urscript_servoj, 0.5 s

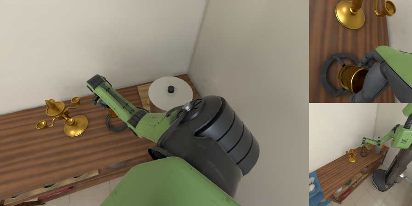R joints 32 4 71 -92 -23, 562 -213 179, -40 -27 -87, 84 26 -47, 64, tips 14 7 124, 24 87 125, 6 85 125, -10 40 64. Torso joints 855. Base. Camera 95 -55 838, 35 -44 -83, -78 -63 0
servoj([0.5605, 0.0676, 1.2326, -1.6059, -0.4046])
rq_move(84)
set_thumb([0.014, 0.007, 0.124])
set_index([0.024, 0.087, 0.125])
set_middle([0.006, 0.085, 0.125])
set_ring([-0.010, 0.040, 0.064])
set_torso([0.855])
set_base([0.000, 0.000, 0.0000])

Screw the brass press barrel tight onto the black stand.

servoj([0.5441, 0.1175, 1.2564, -1.6814, 0.6283])
rq_move(126)
set_thumb([0.016, 0.016, 0.124])
set_index([0.023, 0.081, 0.125])
set_middle([0.006, 0.079, 0.125])
set_ring([-0.010, 0.041, 0.059])
set_base([0.000, 0.000, -0.0001])
